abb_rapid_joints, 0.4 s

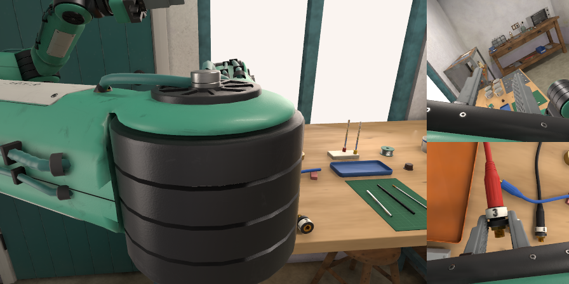R joints 25 92 -26 120 85 -55 -24, 527 -449 942, 52 19 -83, 73 -60 32, 28. L joints 87 -12 -65 97 19 -47 20, 466 -362 1273, 43 -90 7, -68 -38 -62, 44. Torso joints 555. Camera -45 -733 1208, 80 47 -36, 50 -87 -1
T_ROB_R: MoveAbsJ [24.8,92.2,-25.7,120.4,84.7,-55.1,-23.8], vmax, fine, tool0;
T_ROB_R: g_MoveTo 28.4;
T_ROB_L: MoveAbsJ [86.6,-11.8,-65.2,97.2,19.3,-47.3,19.5], vmax, fine, tool0;
T_ROB_L: g_MoveTo 44.1;
Set_torso [554.8];

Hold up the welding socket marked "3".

T_ROB_R: MoveAbsJ [25.6,92.5,-28.1,125.8,72.7,-33.6,-35.1], vmax, fine, tool0;
T_ROB_R: g_MoveTo 0.4;
T_ROB_L: MoveAbsJ [89.5,-12.5,-69.0,98.8,49.5,-67.6,18.6], vmax, fine, tool0;
Set_torso [556.0];
